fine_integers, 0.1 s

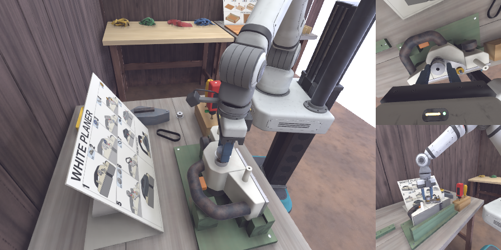R 346 493 167, -1 0 -100, 2 -100 0, 40. Base. Camera 444 856 537, 0 -78 -63, -100 -3 4
34631,49274,16666,31388,253,-84,4028,0,0,0

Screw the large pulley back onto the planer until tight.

34634,49285,16669,31390,232,-83,2397,-9,1,0
